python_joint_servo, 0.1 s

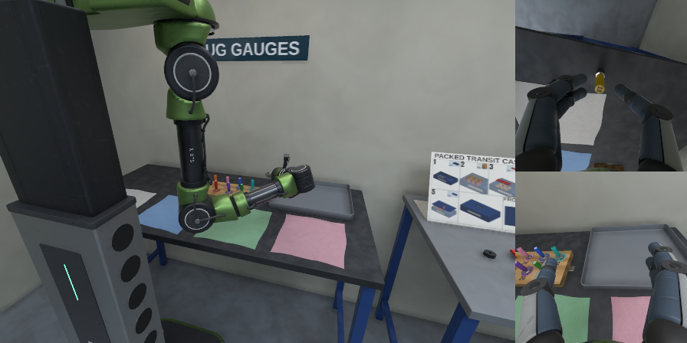R joints 57 -9 116 78 -107 27, 456 -399 180, 93 7 -37, 8 -100 0, 126, tips 0 -75 146, 12 74 147, -12 74 147. L joints 52 12 97 28 -81 137, 431 583 72, 0 -1 -100, 99 10 0, 40, tips 0 29 145, 12 -28 147, -12 -28 146. Torso joints 696. Base. Camera -465 -545 577, 89 26 -38, 28 -96 1
right.servo_j([0.993, -0.159, 2.019, 1.354, -1.869, 0.469])
right.gripper.move(0.126)
right.move_thumb(0.000, -0.075, 0.146)
right.move_index(0.012, 0.074, 0.147)
right.move_middle(-0.012, 0.074, 0.147)
left.servo_j([0.905, 0.215, 1.690, 0.491, -1.407, 2.384])
left.gripper.move(0.040)
left.move_thumb(0.000, 0.029, 0.145)
left.move_index(0.012, -0.028, 0.147)
left.move_middle(-0.012, -0.028, 0.146)
torso.move(0.696)
base.move(0.000, 0.000, 0.000)

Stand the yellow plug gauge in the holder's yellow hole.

left.servo_j([0.904, 0.205, 1.666, 0.493, -1.372, 2.367])
left.move_thumb(0.000, 0.028, 0.146)
